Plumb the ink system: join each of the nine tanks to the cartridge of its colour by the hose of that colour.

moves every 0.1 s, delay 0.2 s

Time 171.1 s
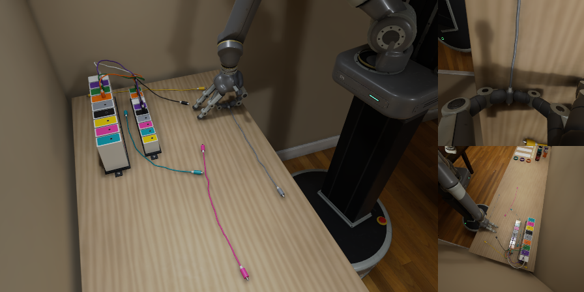C545 R506703513498600507407501464011t500480657i530625657m500514659r470625657e549545504

Rt500511494i500494505m500482489r500493505
R501497500t500518488i500493506m500471478r500493506
R501489500t500519488i500493506m500470477r500492506
R501478500t500521488i500492506m500469477r500492506
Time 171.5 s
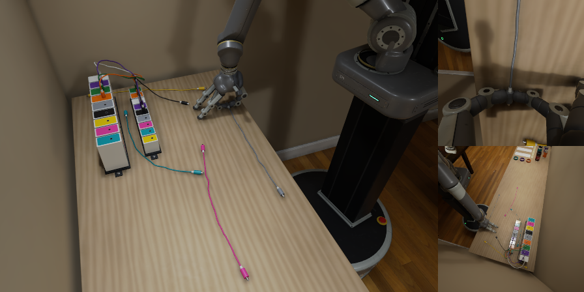C545 R506703513498600506407500464006t500482657i530623658m500511659r470620660e549545504

R500472500i500492506m500469477r500492506
R500481500i500492506r500492505
R500494500i500492505m500468476r500492505
Ri500492505r500492505
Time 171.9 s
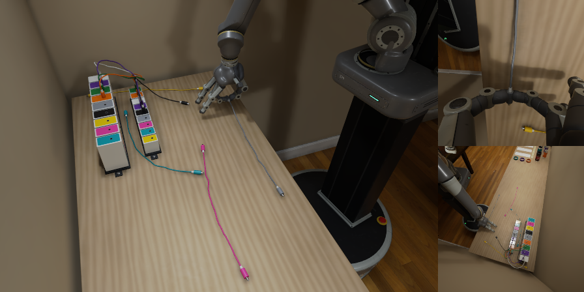C545 R506694513498600507407500464005t500483656i530613666m500511659r470611667e554539503

Ri500492505r500492505
Ri500492505r500492504
R500496500i500493504r500494503
R499482500i500496502r500495502
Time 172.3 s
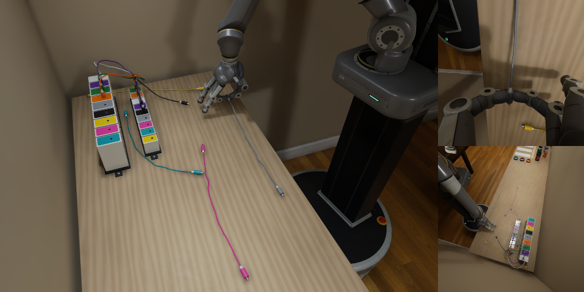C545 R506693513498600507407501464005t500483657i530604672m500511659r470602673e555538503

R499465500500501501500
R499455501499505502500i500498500r500497501
R497452502498510503500
R495455502497513505500i500497501
